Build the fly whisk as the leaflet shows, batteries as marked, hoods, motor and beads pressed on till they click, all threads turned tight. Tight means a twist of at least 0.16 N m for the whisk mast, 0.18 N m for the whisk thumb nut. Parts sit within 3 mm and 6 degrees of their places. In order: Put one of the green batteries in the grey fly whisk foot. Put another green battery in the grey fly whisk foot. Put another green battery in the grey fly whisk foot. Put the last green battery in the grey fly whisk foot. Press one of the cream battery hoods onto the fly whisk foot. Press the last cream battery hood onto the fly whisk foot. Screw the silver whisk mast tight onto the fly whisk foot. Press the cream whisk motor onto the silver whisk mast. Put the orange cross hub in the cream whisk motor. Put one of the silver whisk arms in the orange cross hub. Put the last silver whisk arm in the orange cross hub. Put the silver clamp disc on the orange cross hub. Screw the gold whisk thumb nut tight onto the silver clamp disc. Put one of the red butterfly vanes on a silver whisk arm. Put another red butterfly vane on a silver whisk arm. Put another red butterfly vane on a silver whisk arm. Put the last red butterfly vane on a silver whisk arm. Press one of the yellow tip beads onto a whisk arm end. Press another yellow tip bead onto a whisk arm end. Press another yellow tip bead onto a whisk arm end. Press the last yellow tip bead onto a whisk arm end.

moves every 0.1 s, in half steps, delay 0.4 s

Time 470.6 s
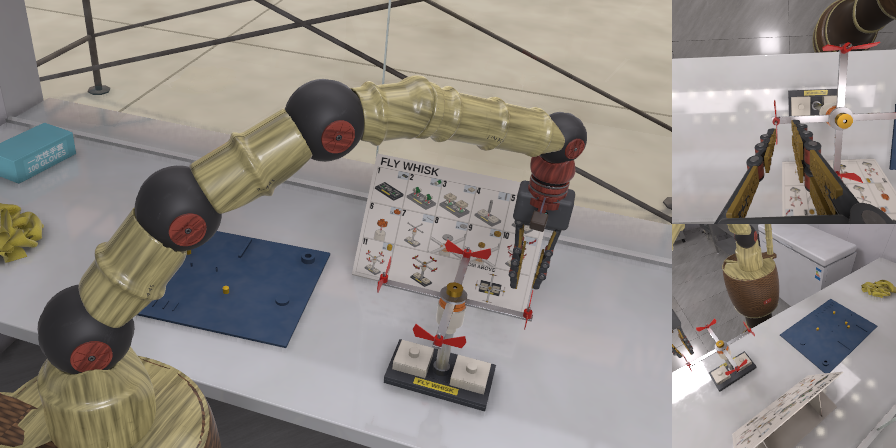C533 R595700515500600500405500532027e500609476

R398520547
R398520547
R396520545
R396520545502498500500
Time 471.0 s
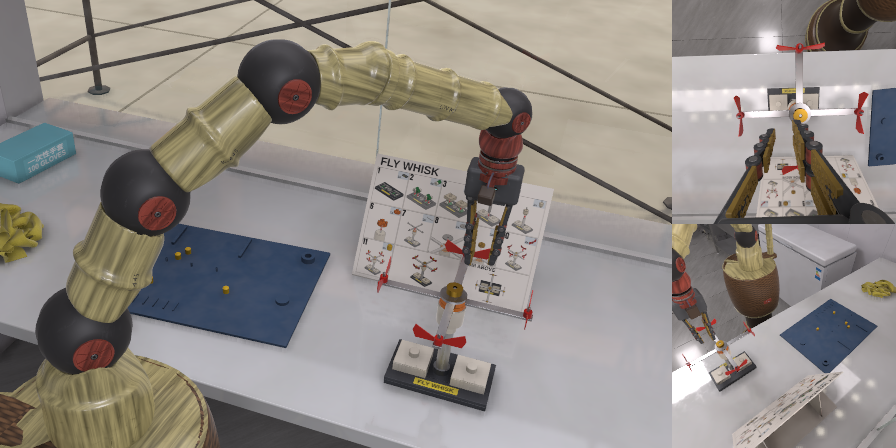C533 R575697525501600500405501532027e486597478

R398520547
R398520547500498502500
R400520548500498502500
R398522547
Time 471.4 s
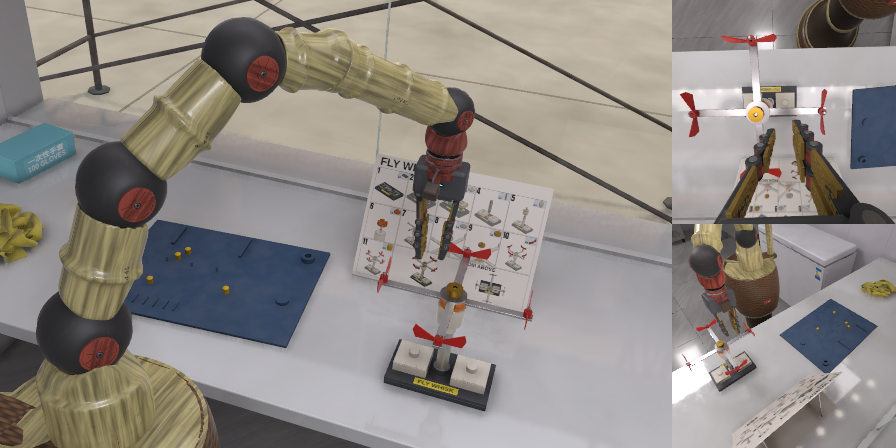C533 R554702535501600500405501531027e474591480

R398522545
R398520545501498502500
R398520547
R398520547
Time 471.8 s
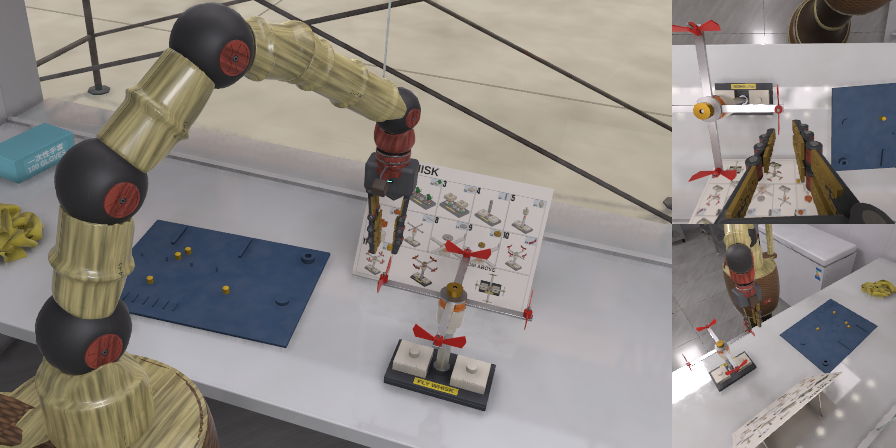C533 R533707546501600499404501529027e464587483

R398522547
R398522547502498500500
R400520548
R400520546501498502500
